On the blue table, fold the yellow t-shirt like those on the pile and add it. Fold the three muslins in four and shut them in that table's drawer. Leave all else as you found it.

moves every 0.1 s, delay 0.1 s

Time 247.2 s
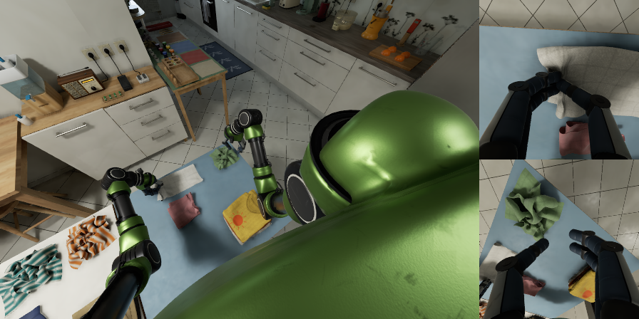C559 R495672368500600500597500478031t500475646i512524647m488523647e534658291 L391707324500600500584500554000t500504642i512494644m488495644e425650243

L504482501
L505480501500498500500
L506479501500498500500
L508480503499498501500
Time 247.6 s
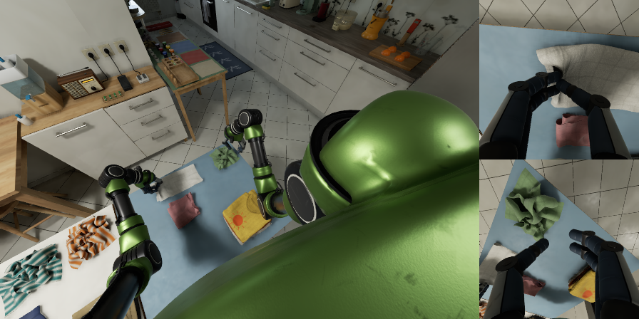C559 R495672368500600500597500478031t500475646i512524647m488523647e534658291 L392702325500600500583500556000t500504642i512494644m488496644e425650243

L510479505499498503500
L512479507498498504500
L515479507498498504500
L516479508498498504500
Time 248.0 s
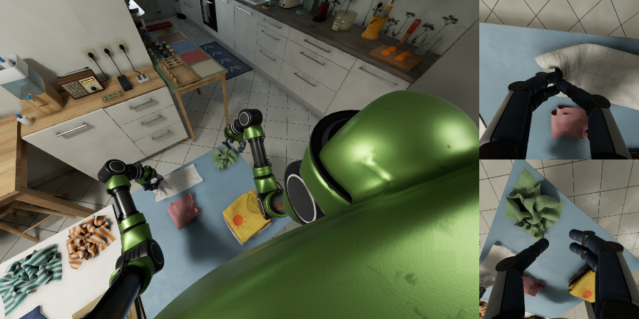C559 R495672368500600500597500478031t500475646i512524647m488523647e534658291 L395695327497600499582503558000t500504642i512494644m488496644e427650244

L516480508498497504500
L514483507498497504500
L511486506498497503500
hold
